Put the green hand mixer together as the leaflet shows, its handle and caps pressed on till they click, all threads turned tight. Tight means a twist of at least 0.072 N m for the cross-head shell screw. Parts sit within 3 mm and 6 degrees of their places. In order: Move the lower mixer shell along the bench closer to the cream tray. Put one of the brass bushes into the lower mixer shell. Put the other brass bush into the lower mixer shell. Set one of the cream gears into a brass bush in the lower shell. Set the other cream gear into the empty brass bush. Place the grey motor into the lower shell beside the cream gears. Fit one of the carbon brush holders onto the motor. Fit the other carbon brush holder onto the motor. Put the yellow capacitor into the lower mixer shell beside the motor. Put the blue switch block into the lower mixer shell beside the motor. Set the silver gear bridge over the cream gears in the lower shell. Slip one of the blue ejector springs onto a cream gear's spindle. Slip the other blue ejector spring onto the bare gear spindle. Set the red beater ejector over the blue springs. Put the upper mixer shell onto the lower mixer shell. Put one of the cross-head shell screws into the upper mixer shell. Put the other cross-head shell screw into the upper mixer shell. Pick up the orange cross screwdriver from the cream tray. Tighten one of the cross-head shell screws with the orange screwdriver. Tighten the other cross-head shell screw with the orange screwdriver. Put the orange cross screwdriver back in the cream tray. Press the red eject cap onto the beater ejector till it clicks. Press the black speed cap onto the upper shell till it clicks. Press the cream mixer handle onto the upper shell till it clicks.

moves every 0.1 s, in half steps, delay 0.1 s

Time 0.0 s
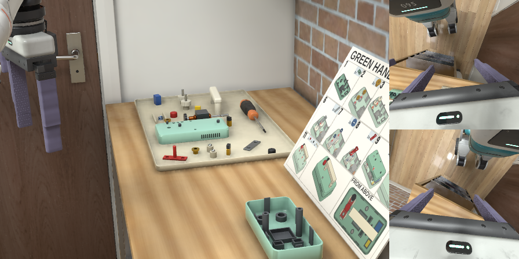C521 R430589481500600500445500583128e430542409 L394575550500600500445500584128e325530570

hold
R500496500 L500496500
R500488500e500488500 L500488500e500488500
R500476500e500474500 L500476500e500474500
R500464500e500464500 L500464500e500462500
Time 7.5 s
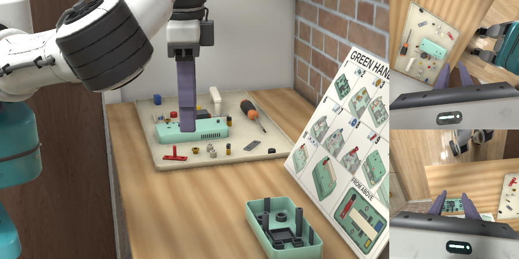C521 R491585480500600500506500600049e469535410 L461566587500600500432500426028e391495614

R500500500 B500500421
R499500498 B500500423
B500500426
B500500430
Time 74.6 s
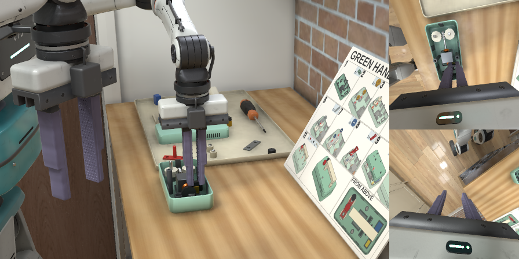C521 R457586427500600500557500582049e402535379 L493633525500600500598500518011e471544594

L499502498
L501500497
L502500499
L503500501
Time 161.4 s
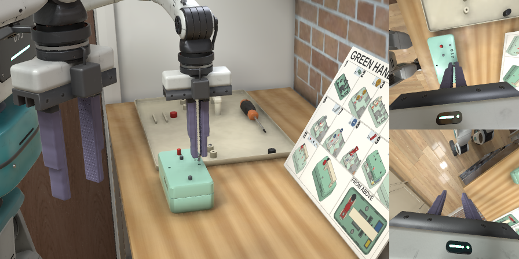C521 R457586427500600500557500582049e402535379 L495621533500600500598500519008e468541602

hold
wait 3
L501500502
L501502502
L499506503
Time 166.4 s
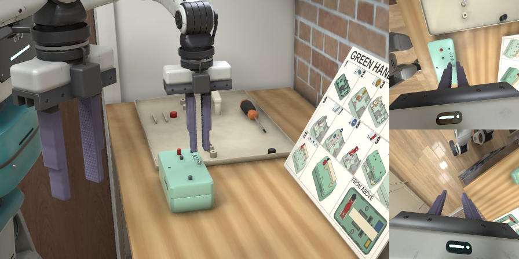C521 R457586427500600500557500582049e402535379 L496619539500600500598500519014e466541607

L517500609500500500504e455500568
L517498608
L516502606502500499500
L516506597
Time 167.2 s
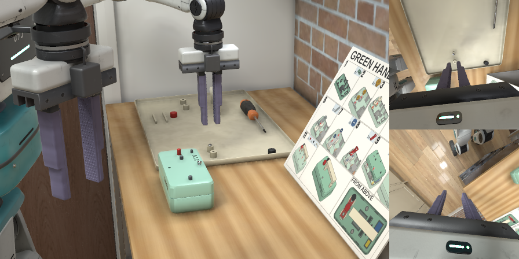C521 R457586427500600500557500582049e402535379 L502622579500600500598500519018e448545631

L500510500e503496496
hold
hold
hold
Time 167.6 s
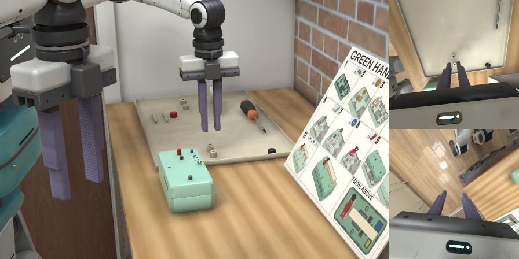C521 R457586427500600500557500582049e402535379 L502625579500600500598500519018e449546631

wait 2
L500516509
L497532517
L497540521
L496542520
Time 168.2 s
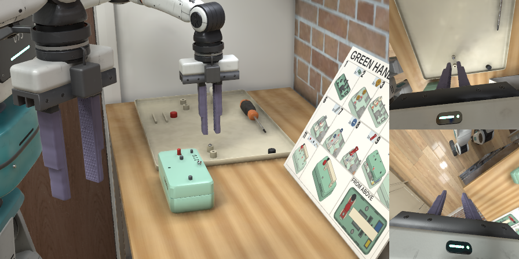C521 R457586427500600500557500582049e402535379 L502628581500600500598500519018e448547632

L498538514
L499530507
L499516503
hold
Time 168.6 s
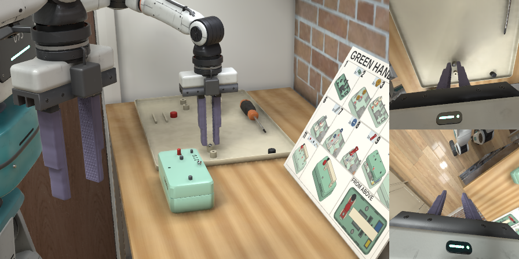C521 R457586427500600500557500582049e402535379 L501636584500600500598500519018e447550633

hold
L500500500500500500482
hold
hold
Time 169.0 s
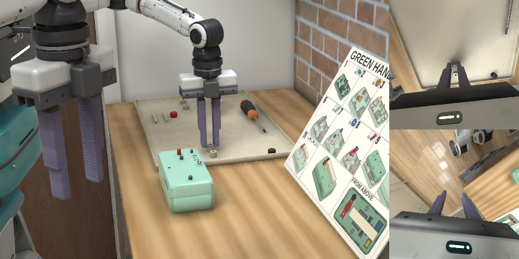C521 R457586427500600500557500582049e402535379 L501637584500600500598500519018e447551633

hold
hold
hold
L502470499
L502440499
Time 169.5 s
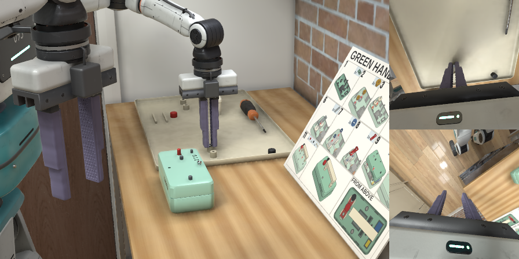C521 R457586427500600500557500582049e402535379 L501636584500600500598500519008e447551633

L499422498e494466501
L496420495
L488430470
L477448442
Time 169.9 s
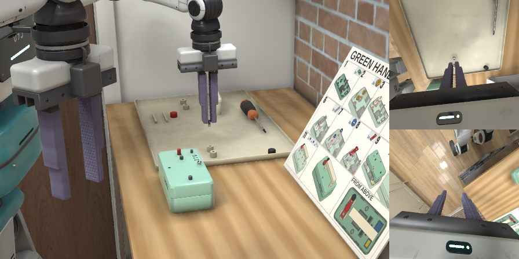C521 R457586427500600500557500582049e402535379 L501620583501600500598499519008e445545633

L467472414
L460490395e540482458
L456500390e543478450
L458502389
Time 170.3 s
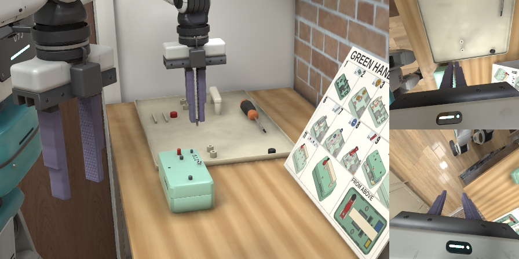C521 R457585427500600500557500582049e402535379 L493614563501600501598499519008e451540627

L458502389
L456502390
L461506401
L467514418e531494436
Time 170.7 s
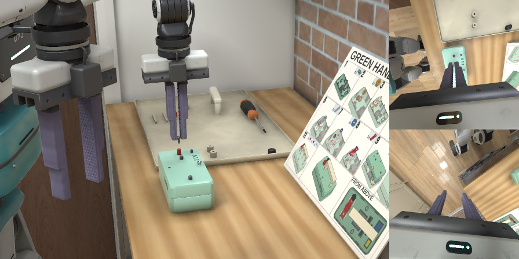C521 R457586427500600500557500582049e402535379 L484615539500600501598499519008e462537612

L480528450
L493538481
L498528496
L501510502
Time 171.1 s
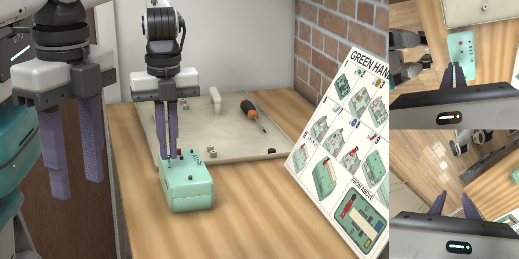C521 R457586427500600500557500582049e402535379 L480621530500600501598500519008e467538602

hold
L500500500
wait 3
L501502502
L499504503
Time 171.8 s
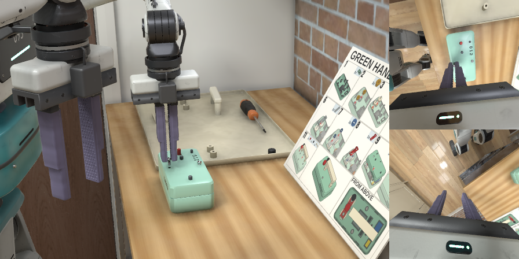C521 R457586427500600500557500582049e402535379 L480622530500600500598500519008e467539603

L499506503
L501508502
L500510500
L500510500
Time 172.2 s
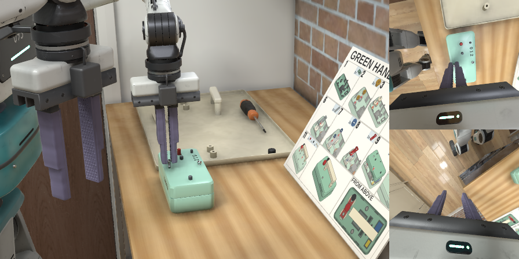C521 R457586427500600500557500582049e402535379 L480623531500600500598500519008e467540603

L500510500
L500510500
L500508500
hold
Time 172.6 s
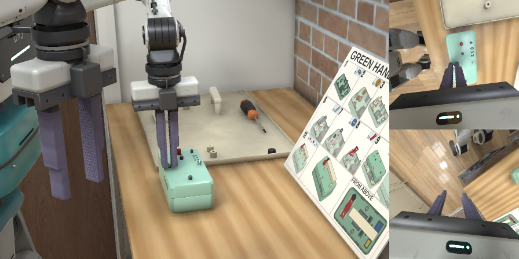C521 R457586427500600500557500582049e402535379 L480625531500600500598500519008e467541603

hold
L500502500500500500510
L500502500500500500506
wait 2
L500500500
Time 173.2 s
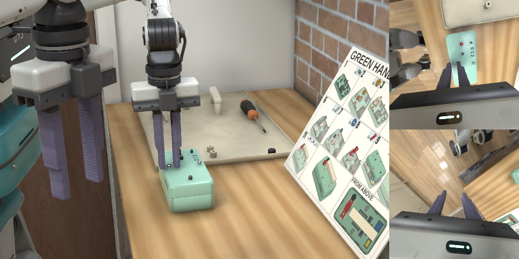C521 R457586427500600500557500582049e402535379 L480626531500600500598500519018e467541603

hold
hold
hold
L502472504
L508448512500500500504
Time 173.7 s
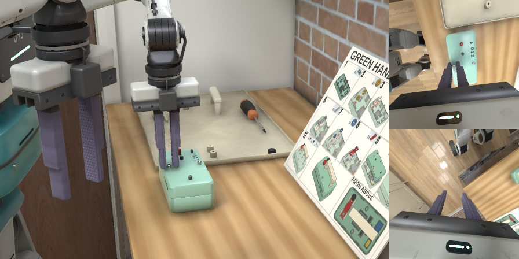C521 R457586427500600500557500582049e402535379 L480625531500600500598500519014e467541603

L524456544e477480540
L541478580500500500507e466494563
L551492600e461506570
L553500605501500502503e461512566
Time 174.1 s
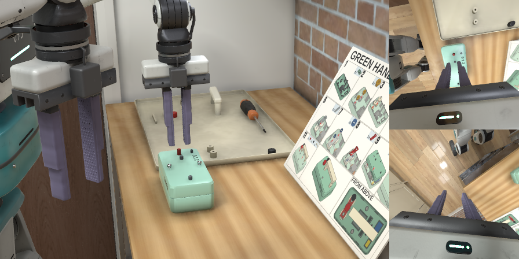C521 R457586427500600500557500582049e402535379 L486617543501600500598500519021e463538611

L555500604e460512559
L556502606502500499504e464514549
L554500607e466512541
L554500607502500499503e470512535
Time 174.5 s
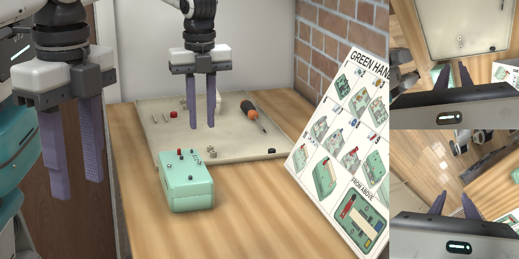C521 R457586427500600500557500582049e402535379 L498617566500600500598500519028e454541624

L555500604e474512528
L555500604500500500504e482506518
L555500604
L556500606502500499503
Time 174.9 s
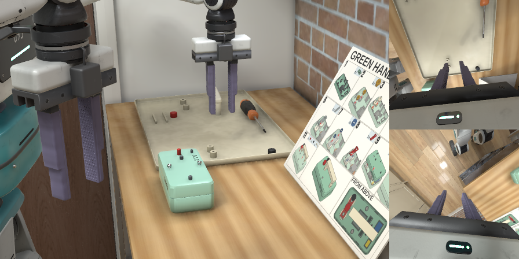C521 R457586427500600500557500582049e402535379 L510617590499600499598501519035e448543631

L555500604
L555500604502500499504
L555500604
L554502603503502496500e528506475
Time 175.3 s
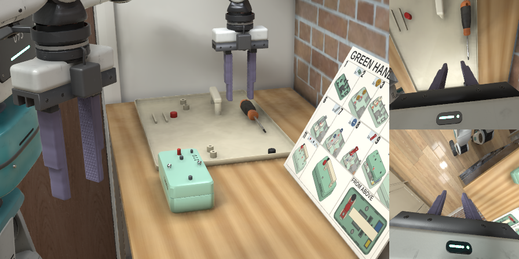C521 R457586427500600500557500582049e402535379 L522617613499600499598501519042e449546630

L549510592e535510467
L540520574e539516461
L525534541502500499500
L511540514502500499503
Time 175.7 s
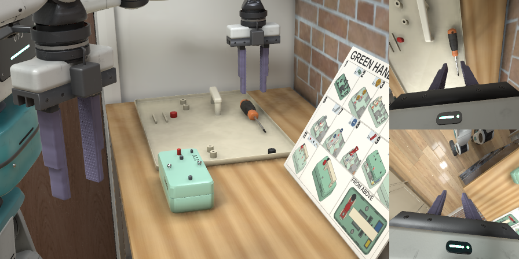C521 R457586427500600500557500582049e402535379 L531620631500600499598501519042e456549623

L504528500
L502510499
L502502499
hold
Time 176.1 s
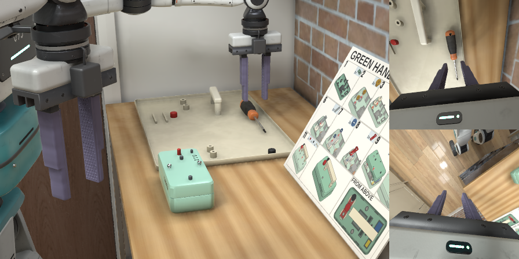C521 R457586427500600500557500582049e402535379 L532625632500600500598500519045e458552621

hold
hold
hold
L498520514
L494540529
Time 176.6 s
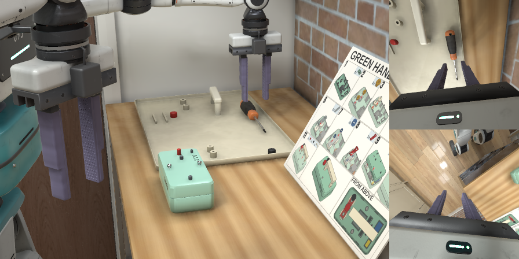C521 R457586427500600500557500582049e402535379 L532625632500600500598500519045e458552621

L494548525
L497546512
L500544504
L501540502
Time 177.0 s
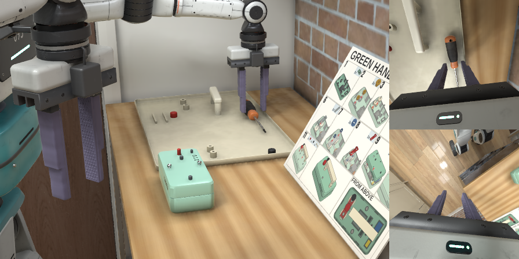C521 R457586427500600500557500582049e402535379 L531635637500600500598500519045e459557621

L502524499
hold
L500500500
L498500501500500500460
L500500500500500500460
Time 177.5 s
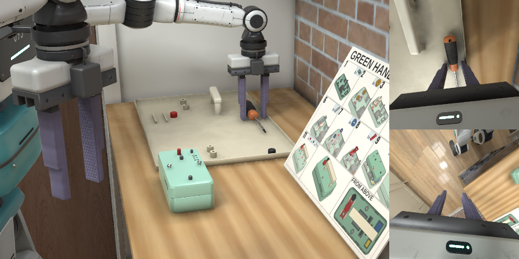C521 R457586427500600500557500582049e402535379 L532640637500600500598500519045e459560619

L500500500500500500460
L500500500500500500468
hold
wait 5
R509502529504500494500 L500474500
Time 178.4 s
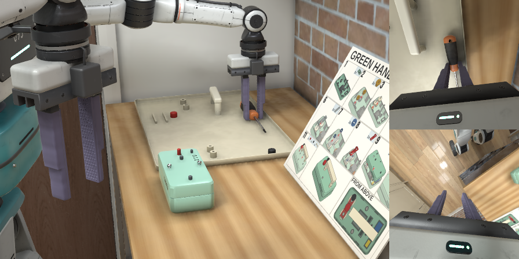C521 R457586427500600500557500582049e402535379 L531640637500600500598500519026e459560620

R521506561506502486500 L500446500
R528508584508502480500 L499426494
R535508601510502475500e530460521 L497422484498496501500e491456509
R540508610512502474500 L489434454492474506500
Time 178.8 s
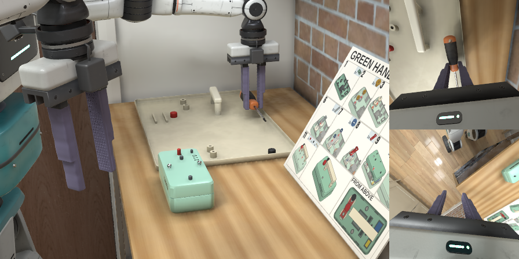C521 R461587439509600503557492582049e406532381 L531630636500600500598500519026e458555622

R539508612512502474500 L483454424486450513500
R540508614514502473500e551450542 L478472400481438516500
R541508616513502472500e556448551 L476480385479432517500
R539506617513502472500e562450563 L474484382479430521500
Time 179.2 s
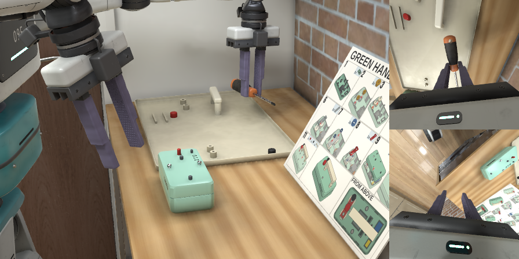C521 R469589463527596511556475579049e416520389 L528619621494599490587510548026e457549623

R538506615514502473500e564452573 L474484382481430525500
R540506614516502472500e565456584 L474484382483432528500
R539506617516500472500e566464595 L474482382484432530500
R537504618514500473500 L476482381483434533500
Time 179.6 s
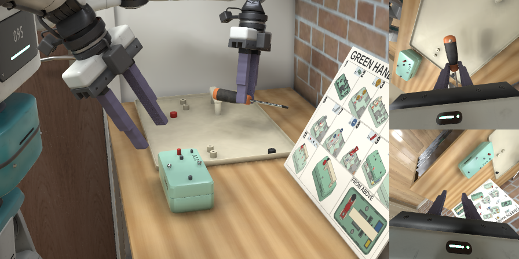C521 R478591488546587518550458575049e431509406 L522615596487595473548530582026e456548623

R538504615514502473500 L476482383483434535500e504496494
R540504614516502472500 L476484383486436540500
R539502612516500472500 L475480383490440543500
R538500611514500473500e550516613 L476482387490444543500
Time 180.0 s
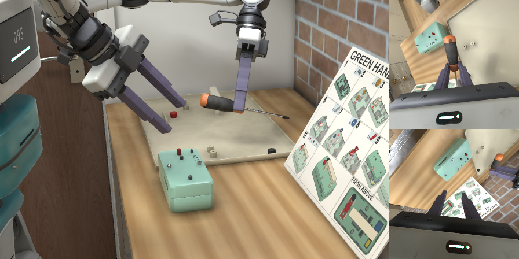C521 R486592513562574524542442570049e445506430 L517612570481587455494545589026e458548621

R534500603512502474500e540520610 L480484399491448540500
R528500584510502480500e527524589 L483486419492458533500
R519498562508500485500e516522561 L487490442494470525500
R511498532506500490500e509512531 L494494470497484512500
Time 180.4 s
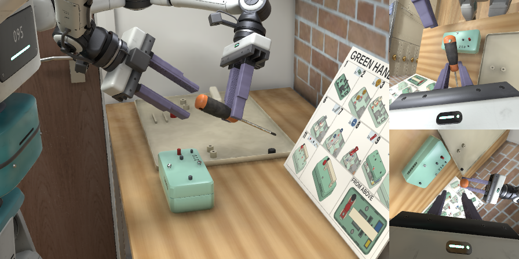C521 R493593534574561529532431565049e453510453 L512608548476577441449542576026e460549618

R505500511
R503500501 L500500500
hold
hold
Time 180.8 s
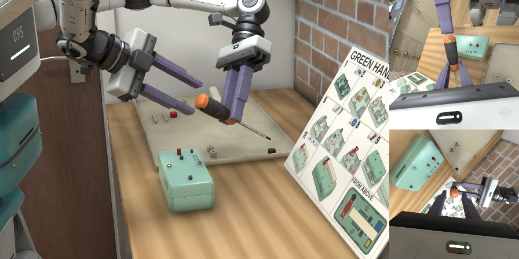C521 R494593538576557531529428563049e455512457 L511607544476575439442539571026e460549618

hold
R519514506
R538528515
R544534518
R546532518499498498500
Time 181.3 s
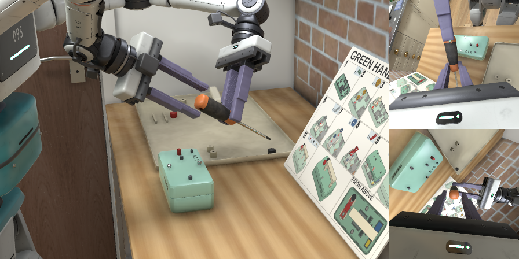C521 R498596540576557531529428563049e456515458 L511607544476575439442539571026e460549618

R544532517
R536528516500500500500
R522516509
hold
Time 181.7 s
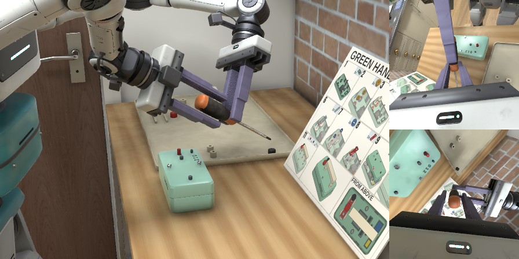C521 R508603544577557531528428563049e460522461 L511607544476576439442539571026e460549618

hold
R497500499500500500460
R500500500500500500460
R500500500500500500460
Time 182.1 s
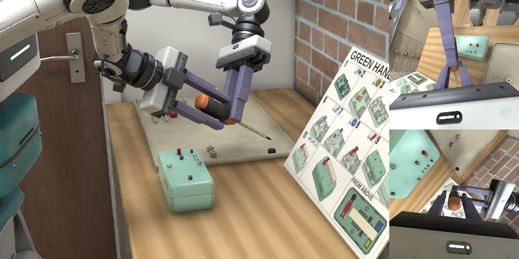C521 R509603544577557531528428563049e460522462 L511607544476575439442539571026e460549618

R500500500500500500460
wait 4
L500500500500500500520
hold
hold
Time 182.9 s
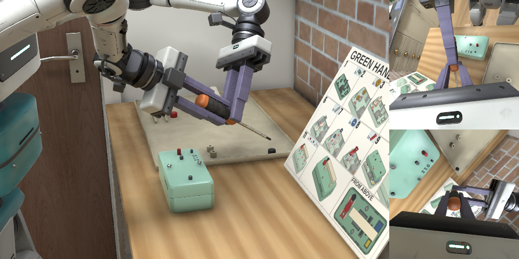C521 R509603544577557531528428563029e460522462 L511607544476575439442539571026e460549618

hold
hold
hold
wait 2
R493518486
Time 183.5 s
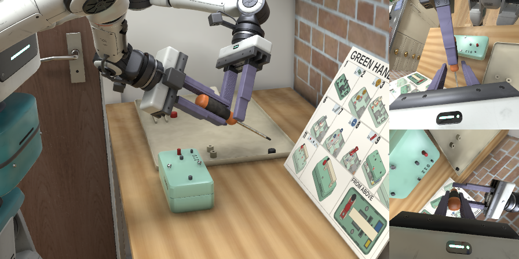C521 R509603544576557531528428563029e460522462 L511607544476575439442539571046e460549618

R486536471498498501500e506510488
R477530471487490506500
R468510480476482514500
R462488494464474522500
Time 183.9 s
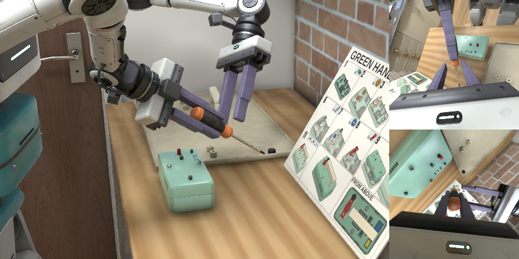C521 R505609539573561531527433569029e460523460 L511607544476575439442539571046e460549618

R459470507457468525500 L500500500
R462460509458466527500
R470460508461464525500
R477460502462464527500e506508490
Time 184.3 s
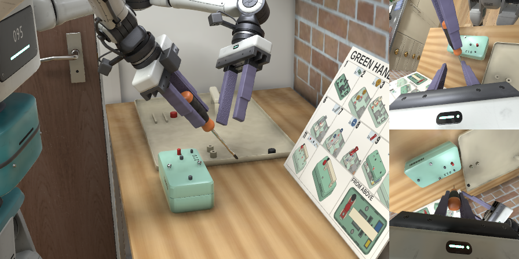C521 R497602540553582524518462591029e452509461 L511607544476575439442539571046e460549618

R484460494464460531500e536550478
R493458486466452536500e549572481
R502458477468446540500e537560507
R507458472470446539500
